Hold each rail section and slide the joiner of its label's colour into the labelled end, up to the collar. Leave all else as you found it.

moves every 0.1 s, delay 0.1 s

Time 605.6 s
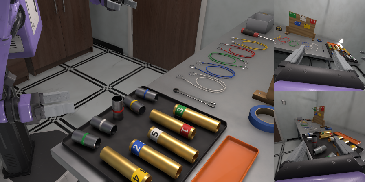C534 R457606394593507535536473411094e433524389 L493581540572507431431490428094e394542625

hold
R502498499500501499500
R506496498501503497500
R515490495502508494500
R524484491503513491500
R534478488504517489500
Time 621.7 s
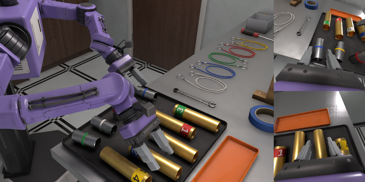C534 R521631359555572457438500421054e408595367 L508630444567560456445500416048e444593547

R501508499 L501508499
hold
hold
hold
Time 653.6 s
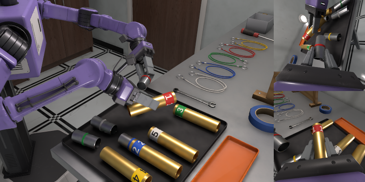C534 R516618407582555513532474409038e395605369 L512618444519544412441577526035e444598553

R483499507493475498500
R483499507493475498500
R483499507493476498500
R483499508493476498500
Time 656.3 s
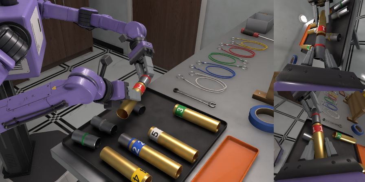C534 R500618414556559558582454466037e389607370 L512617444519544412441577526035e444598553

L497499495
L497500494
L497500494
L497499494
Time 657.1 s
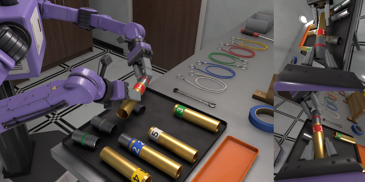C534 R500618414556559558582454467037e389607370 L510617440519544412441577526035e444598551

L497499494
L497499494
L497500494
L497500494
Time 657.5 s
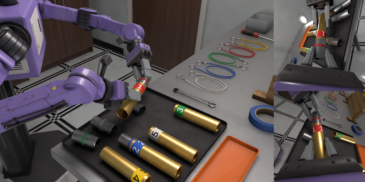C534 R500618414556559558582454466037e389607370 L510617438519544412441577526035e444598549

L497500494
L497499494
L497499494
L497499494
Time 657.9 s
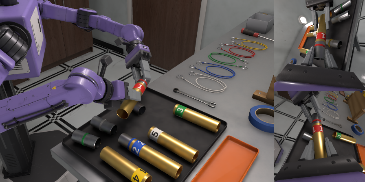C534 R500618414556559558582454466037e389607370 L509617435519544412441577526035e443597547

L497499494
L497500494
L497500494
L497500495
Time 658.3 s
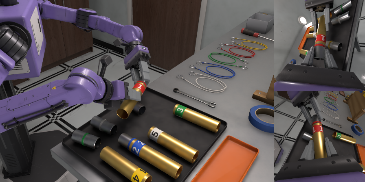C534 R500618414556559558582454466037e389607370 L508617433519544412441577526035e443597546

L498499496
hold
L498499498
hold
hold
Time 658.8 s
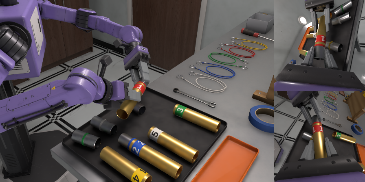C534 R500618413557559558582454466037e389607370 L508617433519544412441577526035e443597545

L498499498499500500517
hold
hold
hold
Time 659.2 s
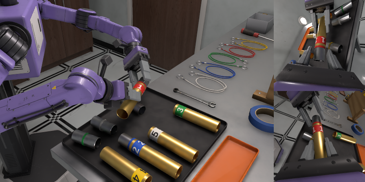C534 R500618414556559558582454467037e389607370 L507617432519544412441577525052e443597545

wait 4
L499499503
L498496508
R502499500501504500500 L497492515
R505499499502509501500 L495488523500499502500
R509499497504514501500 L493488524498496504500
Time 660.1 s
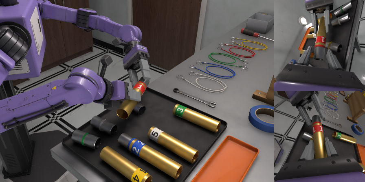C534 R501618414557559558582454466037e389607370 L507616434520544412441577525052e443597548

R512498496506519501500 L492491518497492508500
R514498494507522501500 L493495508495488512500
R516499494507524502500 L493499499494485515500
R516499493507524502500 L494503493493483516500
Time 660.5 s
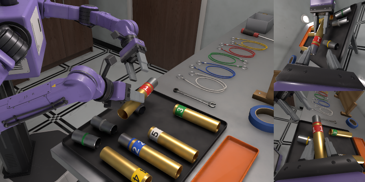C534 R504618412566557548575458448037e388607370 L505613440523543413434573518052e444596557

R517499494507524502500 L494504491493483516500
R516499493507524501500 L494504490493482516500
R516499493507524501500 L493504490493482517500
R516499493507524501500 L493504490492482517500
